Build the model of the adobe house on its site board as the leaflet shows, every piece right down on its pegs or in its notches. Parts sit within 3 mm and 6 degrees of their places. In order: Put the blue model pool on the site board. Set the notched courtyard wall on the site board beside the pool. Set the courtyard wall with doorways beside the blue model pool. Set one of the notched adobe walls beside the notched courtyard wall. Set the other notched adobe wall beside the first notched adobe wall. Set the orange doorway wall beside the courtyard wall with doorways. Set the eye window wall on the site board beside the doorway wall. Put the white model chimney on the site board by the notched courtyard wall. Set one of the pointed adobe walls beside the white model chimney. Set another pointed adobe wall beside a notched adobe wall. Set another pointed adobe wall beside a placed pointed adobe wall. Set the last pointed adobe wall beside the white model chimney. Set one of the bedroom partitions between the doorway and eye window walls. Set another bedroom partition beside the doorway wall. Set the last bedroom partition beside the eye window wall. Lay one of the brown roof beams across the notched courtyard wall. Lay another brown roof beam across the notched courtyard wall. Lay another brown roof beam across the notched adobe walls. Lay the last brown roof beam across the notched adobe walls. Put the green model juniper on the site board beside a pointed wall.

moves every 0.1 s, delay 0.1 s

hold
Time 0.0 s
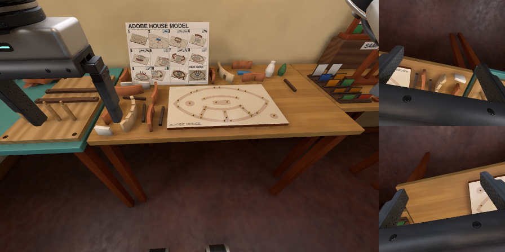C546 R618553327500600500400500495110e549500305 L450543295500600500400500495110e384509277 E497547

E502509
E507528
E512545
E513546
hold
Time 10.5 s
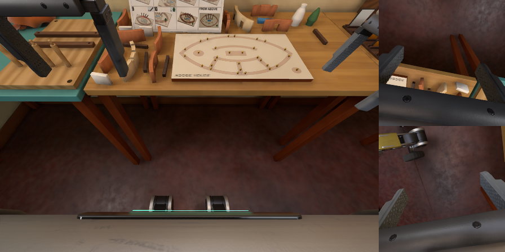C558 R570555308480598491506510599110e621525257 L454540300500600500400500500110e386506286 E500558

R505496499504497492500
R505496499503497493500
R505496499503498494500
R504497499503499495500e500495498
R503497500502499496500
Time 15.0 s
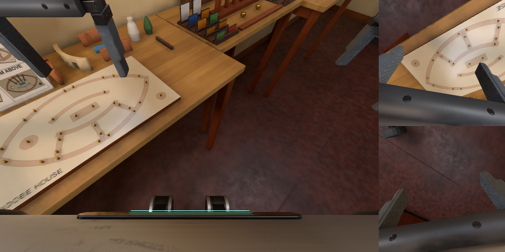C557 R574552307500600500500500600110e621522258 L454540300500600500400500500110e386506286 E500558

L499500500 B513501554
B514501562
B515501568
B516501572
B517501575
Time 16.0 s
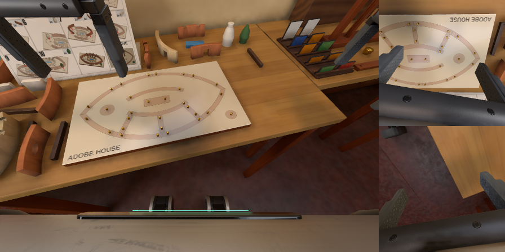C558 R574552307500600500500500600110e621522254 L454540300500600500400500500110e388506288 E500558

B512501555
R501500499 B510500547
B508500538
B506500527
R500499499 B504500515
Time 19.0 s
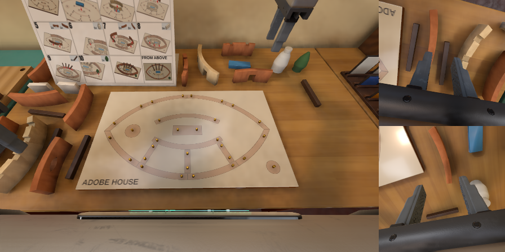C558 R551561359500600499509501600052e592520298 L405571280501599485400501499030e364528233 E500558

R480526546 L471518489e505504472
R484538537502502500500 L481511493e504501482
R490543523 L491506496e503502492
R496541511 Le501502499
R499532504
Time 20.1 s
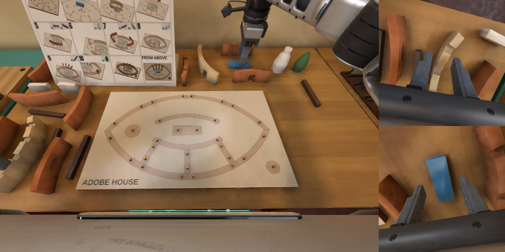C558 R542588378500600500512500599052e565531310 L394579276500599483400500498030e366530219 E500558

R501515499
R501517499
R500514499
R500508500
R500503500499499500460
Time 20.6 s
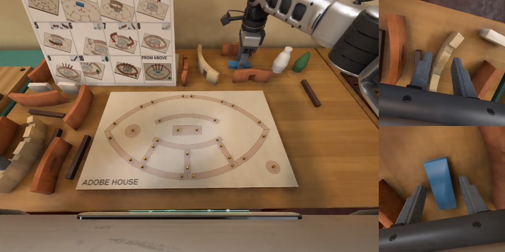C558 R542594378500600500512500599052e565534310 L394579276500599483400500498030e366530219 E500558

R500501500499499500460
R499500500500500500466
hold
R501498500
R501488500
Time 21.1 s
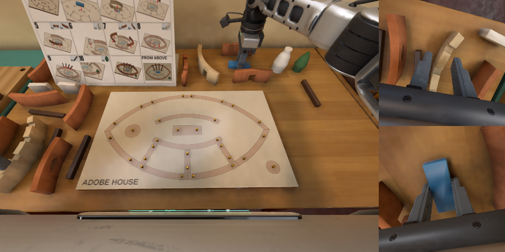C558 R542595378500600500512500599029e565534310 L394579276500599483400500498030e366530219 E500558

R499476498
R492464489
R484460477500499500500
R476471464
R470488454499498500500
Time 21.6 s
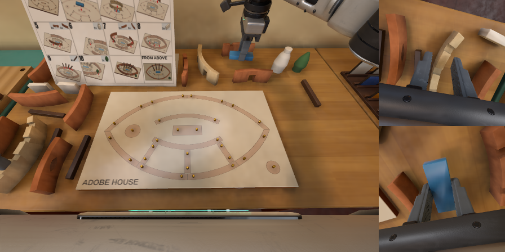C558 R540582375500600500512500599029e571528308 L394579276500599483400500498030e366530219 E500558

R466499450499497500500
R465502448499497500500
R465504447499497500500
R464505447499497500500
R464504447499497500500
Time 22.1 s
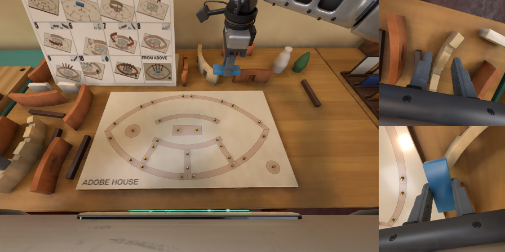C558 R523578349500600501507499600029e580528305 L394579276500599483400500498030e366530219 E500558

R464504447499497501500
R463504447499497501500
R464504448499497500500
R468508452
R473511459499499500500
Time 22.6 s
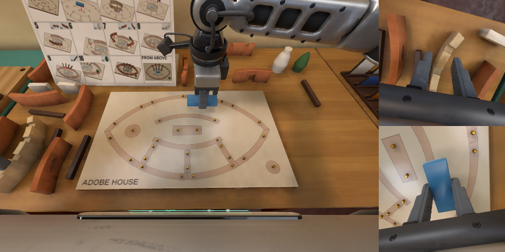C558 R503580320500600501501499600029e572529308 L394579276500599483400500498030e366530219 E500558

R482515473e483506504
R491516487500499501500e492506501
R497511495e498504500 Le500500501
L500500500
hold
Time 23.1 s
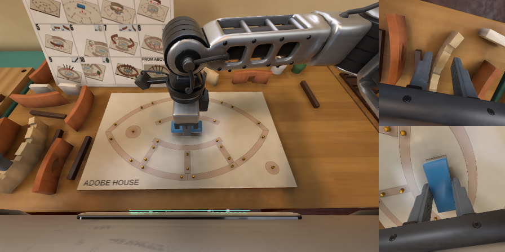C557 R492588304500600500499500600029e564533310 L394579276500599483400500498030e366530219 E500558

hold
R501501501500500499500
R501503501
R500504500
R500505500
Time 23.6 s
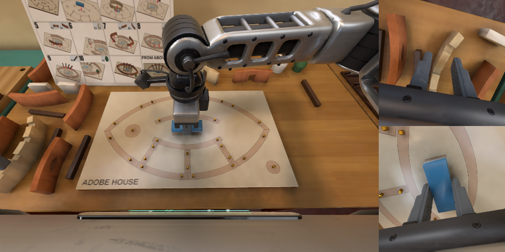C558 R493587305501600500499500600029e564532310 L394579276500599483400500498030e366530219 E500558

R500505500
R500505500
R500505500
R500504500
hold
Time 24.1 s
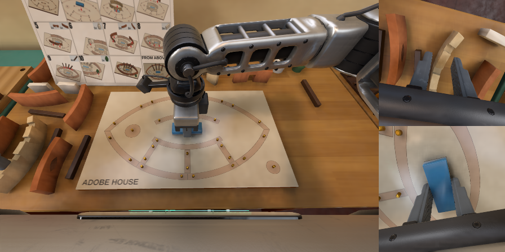C558 R493590304501600500499500600029e564534310 L394579276500599483400500498030e366530219 E500558

hold
R500501500500500500515
R500501500500500500511
hold
hold
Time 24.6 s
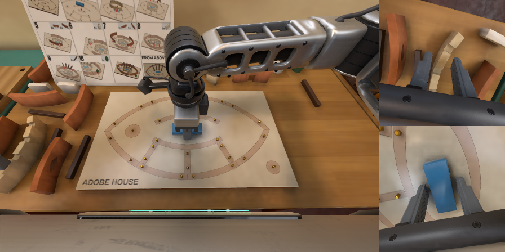C558 R493591304500600500499500600040e565534310 L394579276500599483400500498030e366530219 E500558

R500495500 L500502505
R500485501 L500507513
R502477511500503500496 L500514521499500500500
R504473527500509501500 L501520526
R505476541500516502500 L501521523500501500500
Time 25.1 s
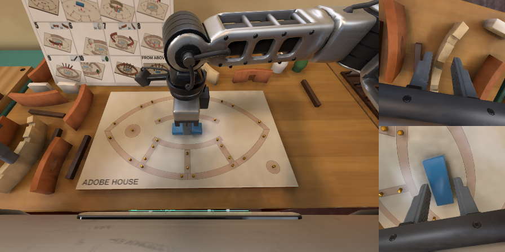C557 R493585306500600500501500600036e565531310 L394582281500598482400500498030e365529225 E500558

R506485548500522503500 L500519513
R507491550501525503500 L499513505
R506494550502527504500 L500506501
R506495549502528504500 L500501500500500500470
R507496549502529503500
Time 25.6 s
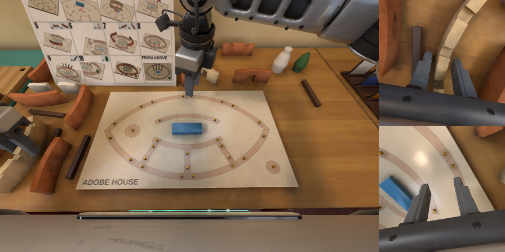C558 R496577332495600502541500591036e568528309 L394590288500598482400500499030e364529232 E500558

R506495549503529503500
R506495550504529503500
R507496551504528502500
R507496552504526502500
R506498550504523501500 L500494500
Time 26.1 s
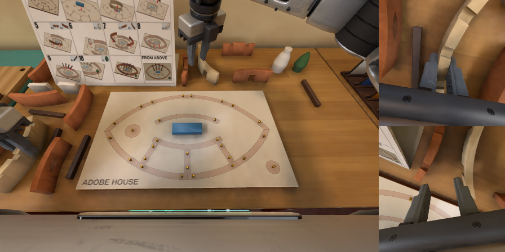C558 R500574360493599510583501556036e561526311 L394590288500598482400500499014e364529232 E500558

R506503545504518501500 L500484500
R505508533503512500500 L506472502500498500500
R503513518502506500500 L517461505500495500500
R500512507501502500500 L531463509500490500500
R500507502 L545478513500484500500
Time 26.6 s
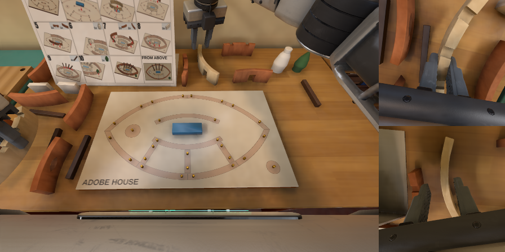C558 R504577380495599516596500529036e547527312 L398578289501598483400500496014e364528235 E500558

L552491515500479500500
L554499515500476499500
L554502515500474499500e511493545
L554503515500473499500e514491545
L553503516500472499500
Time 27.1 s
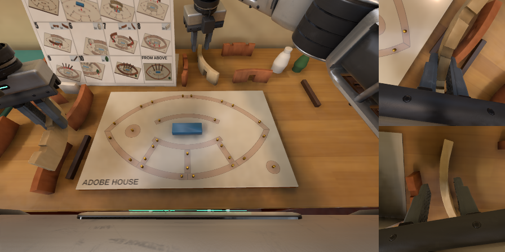C558 R503579380495599516596500528036e547528312 L425573296507598484410499457014e367526258 E500558

L552503516500471499500
L552503516500471499500
L552503516501471500500
L552503517501472500500e533494541
L553503517500473499500e536491538
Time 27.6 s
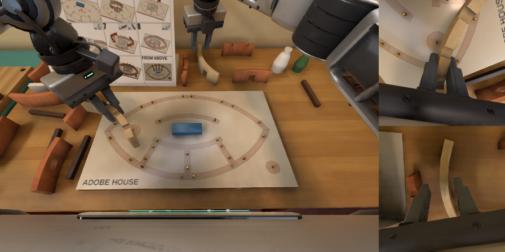C558 R503578380495599516596500528036e547527312 L451574304514598489441499420014e380523283 E500558

L553503517500474499500
L554504517501475500500
L552507516501479499500
L546510515501483499500
L533513512500488499500
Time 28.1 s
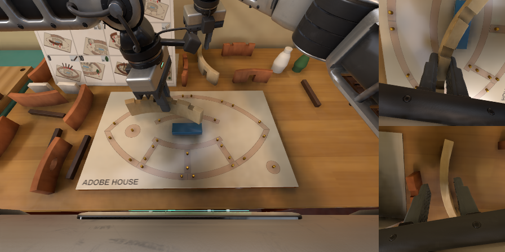C558 R503578380495599516596500528036e546527312 L483576314517599498489499401014e403520302 E500558

L518516507500494499500
L507514503
L502506501501499500500
L500501501
hold
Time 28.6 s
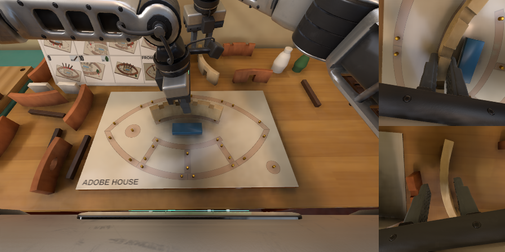C558 R503578380495599516596500528036e547527312 L493582317518598500501500400014e412523307 E500558

hold
L500502500
L501504501
L501505501
L500505500500500499500
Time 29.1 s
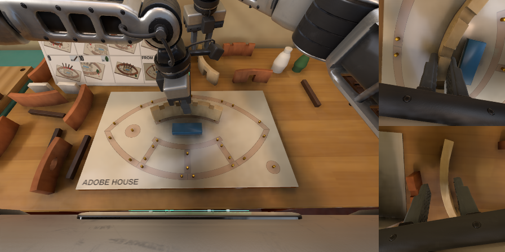C558 R503578380495599516596500528036e547527312 L493584317517599500501500400014e412523307 E500558

L500505499
L500505500
L500505500
L500504500
hold
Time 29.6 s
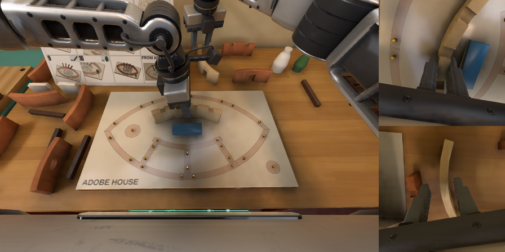C558 R503578380495599516596500528036e547527312 L493586317518598500501500400014e412525307 E500558

hold
L500500500
hold
hold
hold
L500500500500500500515
L500500500500500500510
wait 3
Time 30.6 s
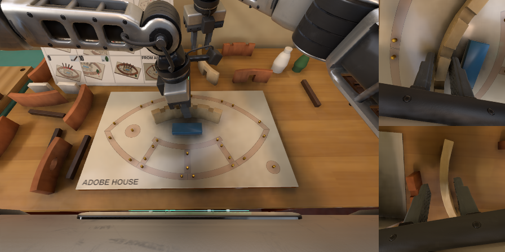C558 R503578380495599516596500528036e547527312 L493586317518598500501500400024e412525307 E500558

R501504496 L500492500
R503510490 L500482500
R505518486 L495468499500501501500
R505523485 L488456498500502501526
R503522489 L475456495500505501500
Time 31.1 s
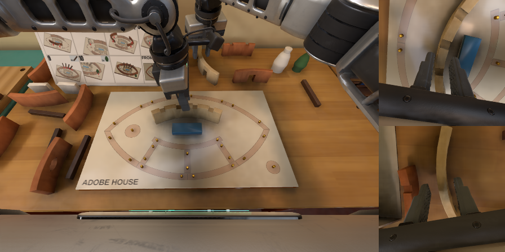C558 R504583377495598517596500528036e553530312 L492578317518598500500500400024e411521306 E500558

R501516495 L460465491499508502500
R500509498 L449476490500510503500
R500503500500500500464 L444485489500511504500
L442490489500512504500e459501467
L442492489500513504500e461501463
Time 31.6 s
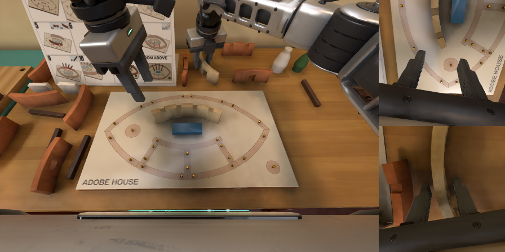C558 R505590374495599517596500528019e557534311 L467560312513599498483500401050e393515295 E500558

L442492488500514504500
L441492488501514505500
L441491489501514505500
L442491489501513504500
R500491500 L442492489501512504500
